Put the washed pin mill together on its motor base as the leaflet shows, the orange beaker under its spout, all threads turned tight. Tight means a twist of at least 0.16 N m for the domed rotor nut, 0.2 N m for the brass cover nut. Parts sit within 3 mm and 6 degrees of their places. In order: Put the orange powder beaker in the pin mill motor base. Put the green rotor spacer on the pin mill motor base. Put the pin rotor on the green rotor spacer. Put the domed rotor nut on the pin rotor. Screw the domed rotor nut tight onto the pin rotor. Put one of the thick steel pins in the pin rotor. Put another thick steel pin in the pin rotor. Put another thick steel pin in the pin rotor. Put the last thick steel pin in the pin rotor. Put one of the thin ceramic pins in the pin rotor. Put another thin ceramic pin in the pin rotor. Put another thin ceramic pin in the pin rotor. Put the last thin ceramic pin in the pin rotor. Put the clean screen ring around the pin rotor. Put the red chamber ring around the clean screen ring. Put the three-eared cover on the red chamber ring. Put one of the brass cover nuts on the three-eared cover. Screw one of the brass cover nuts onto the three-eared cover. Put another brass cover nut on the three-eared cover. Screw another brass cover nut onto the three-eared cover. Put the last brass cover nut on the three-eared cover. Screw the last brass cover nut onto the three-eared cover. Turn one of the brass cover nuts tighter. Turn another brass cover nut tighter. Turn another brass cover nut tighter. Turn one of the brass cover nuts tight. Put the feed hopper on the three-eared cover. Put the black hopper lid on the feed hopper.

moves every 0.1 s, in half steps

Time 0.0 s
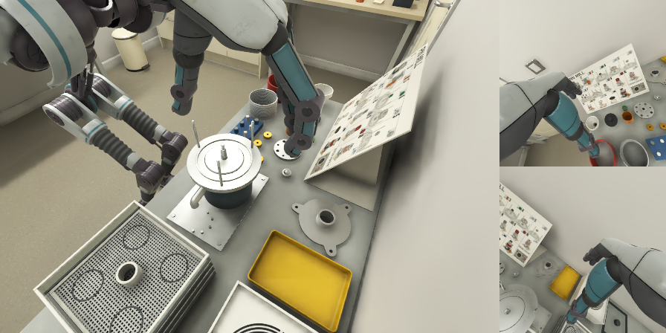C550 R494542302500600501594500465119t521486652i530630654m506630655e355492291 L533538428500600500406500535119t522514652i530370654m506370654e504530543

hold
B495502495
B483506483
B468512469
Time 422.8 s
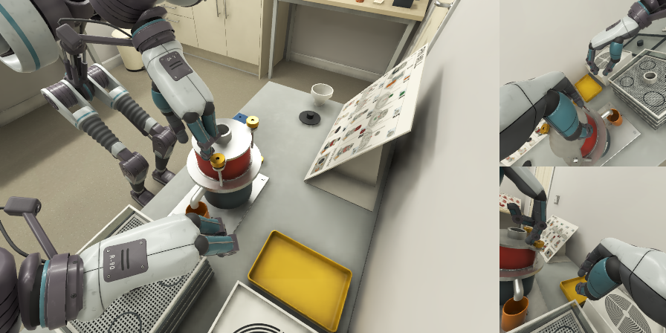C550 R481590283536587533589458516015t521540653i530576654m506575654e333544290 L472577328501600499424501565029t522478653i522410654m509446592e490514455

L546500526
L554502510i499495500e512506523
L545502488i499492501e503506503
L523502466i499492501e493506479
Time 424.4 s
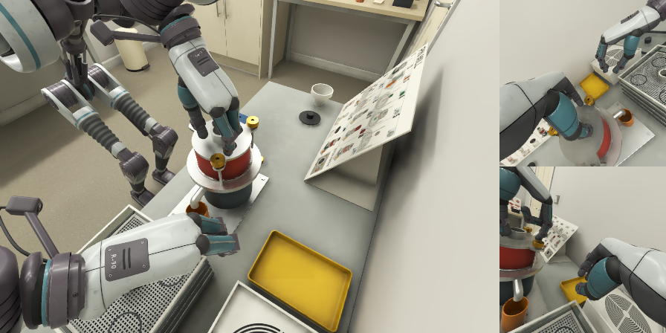C550 R481590284536587533589458516015t521540653i530576654m506575654e333544290 L481577331500600499424501565031t522478653i522407655m509446592e493516460

L507500497i500499500
hold
Li500501500
L500500500i500501500
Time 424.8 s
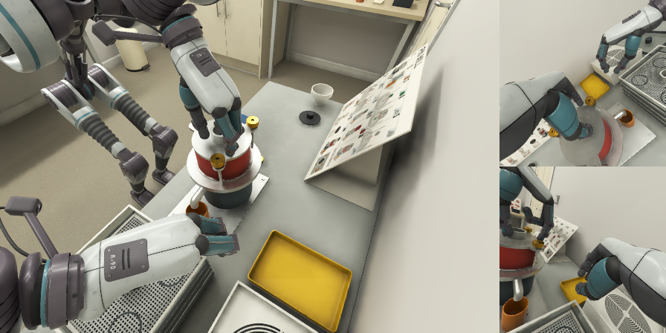C550 R481590283536587533589458516015t521540653i530576654m506575654e333544290 L482577331500600499424501565031t522478653i521406655m509446592e493516460

L500502496
L498502481
L493500464
L478500459e482496462
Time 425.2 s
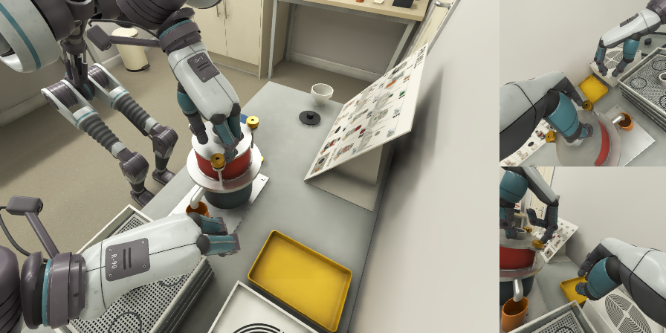C550 R482590284536588533589458516015t521540653i530576654m506575654e333544290 L481577326500600500424501565031t522478653i521406655m509446592e492517457

L464500465
L449500482
L444500500i501506500
L463500525i501508500
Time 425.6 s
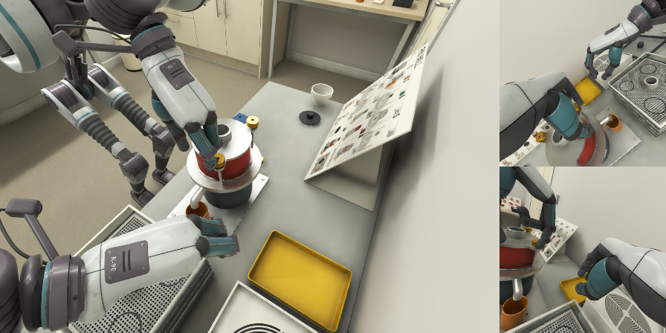C550 R481590283536587533589458516015t521540653i530576654m506575654e333544290 L471577323501600499424501565031t522478653i522406655m509446592e489515451

L489500541i500506499e511490532
L521500543i500501500e518496542
L540500533i500498500e517500540
L551502518
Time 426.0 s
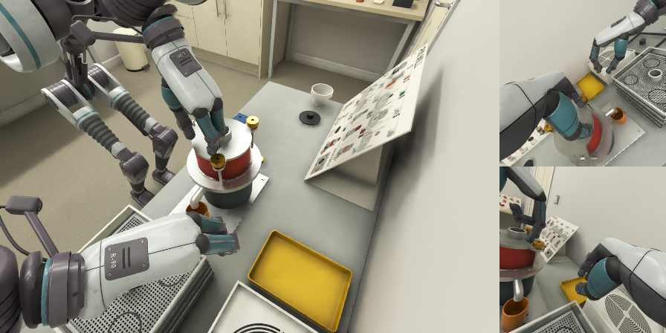C550 R481590284536587533589458516015t521540653i530576654m506575654e333544290 L475577331501600499424501565028t522478653i523412654m509446592e492514458

L552500500i499493501
L536500476i498491501
L509500459i499495500
L481500456i500500499e481500456
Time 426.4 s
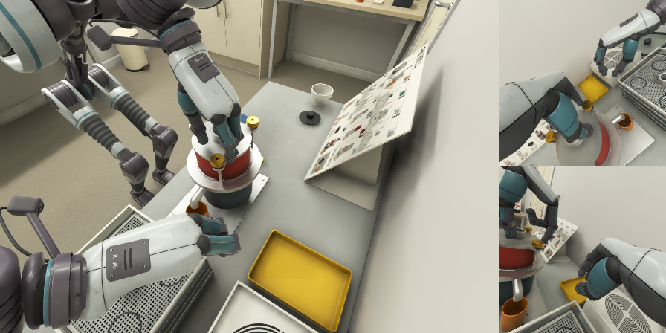C550 R482590284536588533589458516015t521540653i530576654m506575654e333544290 L482577327500600500424500565032t522478653i521405655m509446592e492517457

L463500464i500502500e479492461
L450500484e485492476
L447500503i501506500e491490489
L465500526i501508499e501488513
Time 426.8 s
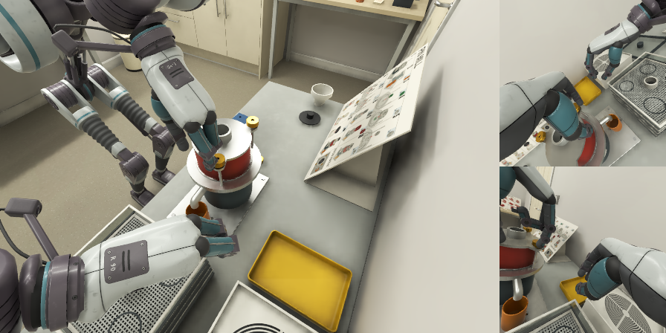C550 R481590283536587533589458516015t521540653i530576654m506575654e333544290 L472577323501600499424501565031t522478653i522406655m509446592e489515451

L491500541i501506499
L521500543i500501500
L540498533i499498500
L551500518
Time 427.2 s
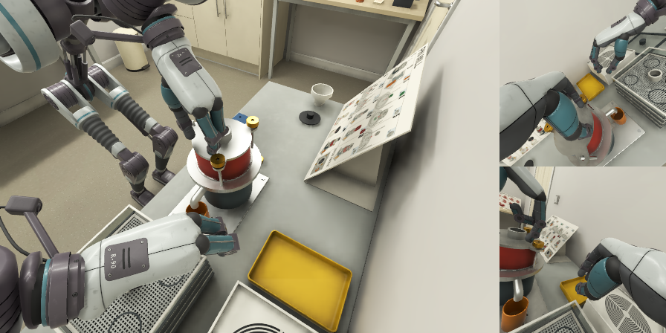C550 R481590284536587533589458516015t521540653i530576654m506575654e333544290 L475577331501600499424501565028t522478653i523413654m509446592e492515458

L552502500i499493501e508506514
L536502476i499491501
L509502459i499497501
L480500458i500501500
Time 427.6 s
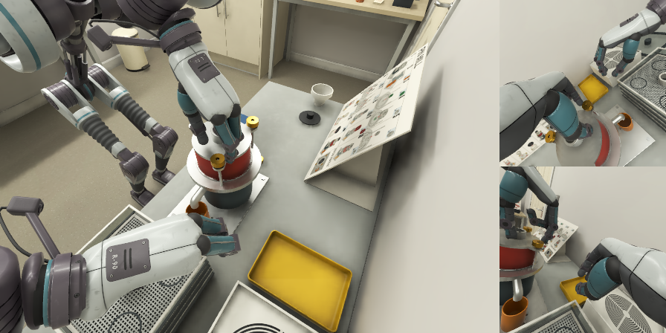C550 R482590283536588533589458516015t521540653i530576654m506575654e333544290 L481577326500600500424500565032t522478653i521404655m509446592e492516457

L464498465
L451498482e485492474
L446500501i501507499e488486488
L463500525i501508499e500488511
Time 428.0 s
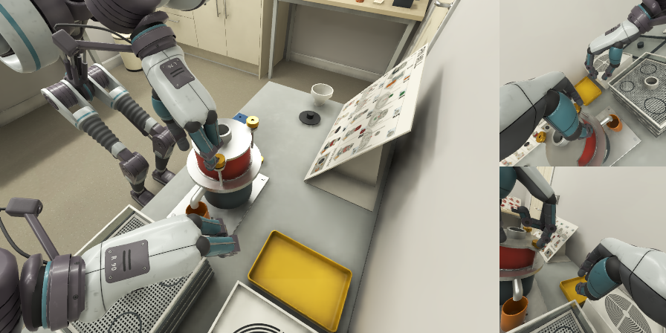C550 R482590283536587533589458516015t521540653i530576654m506575654e333544290 L473576322501600499424501565032t522478653i521404655m509446592e489515451

L489502541e511492532
L521500543i500500501e518496542
L539500536i500498501e520504542
L550500516e515506531
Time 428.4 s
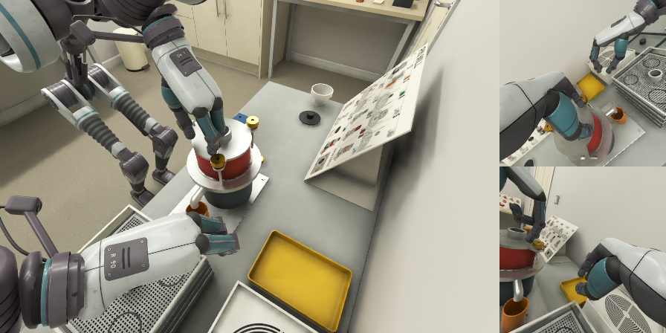C550 R481590284536587533589458516015t521540653i530576654m506575654e333544290 L476577331501600499424501565028t522478653i523413654m509446592e492514458

L552500500i499493500
L539500494i498491500
L516502496i499496500
Li500501500
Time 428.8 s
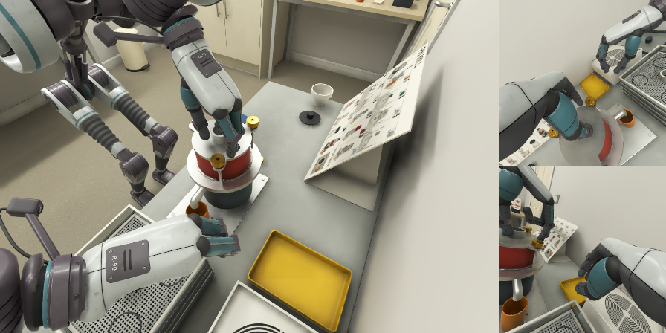C550 R482590283536587533589458516015t521540653i530576654m506575654e333544290 L482577330500600500424500565032t522478653i521405655m509446592e493516460

hold
hold
hold
L500488500
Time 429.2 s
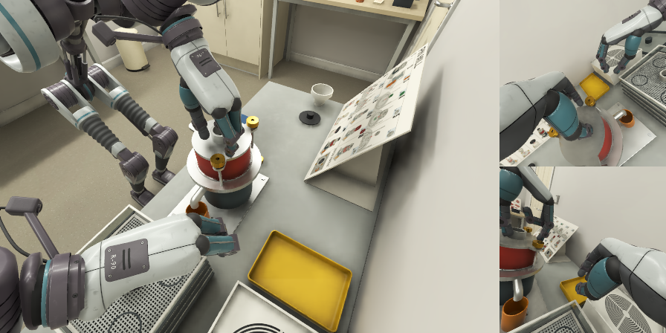C550 R481590283536587533589458516015t521540653i530576654m506575654e333544290 L482577331500600499424501565031t522478653i522407655m509446592e493516460

L503472501t499498500i500502500
L515456509t499499500i500501500
L530452520500502500500t500495499i501504499m500500499e504482529
L551450537500504500500t500499500i500501500m500500501e510482550
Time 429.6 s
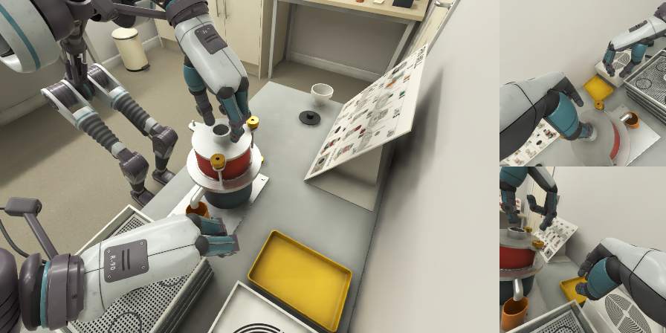C550 R481590283536587533589458516015t521540653i530576654m506575654e333544290 L486568333501600499425501566026t521475653i522409654m509446592e493513463

L566456552500506500500t500499500i500501500e517490567
L572482567500506500500t500497500i500504500m500500499e525508580
L566514574500508500500t500499500i500501500m499500500e530524585
L552550571501508502500t500499500i500501500e529536579
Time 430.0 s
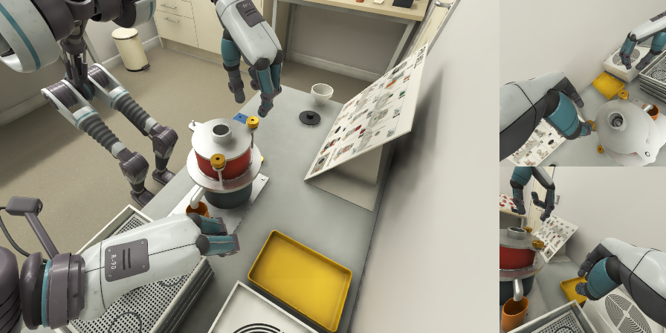C550 R481590283536587533589458516015t521540653i530576654m506575654e333544290 L500566347501600499428501570024t522473653i522411654m508446592e498514479

L539574562501508502500e526544567
L526590552500508500500e522546558
L516598543500506500500
L509600537500506500500
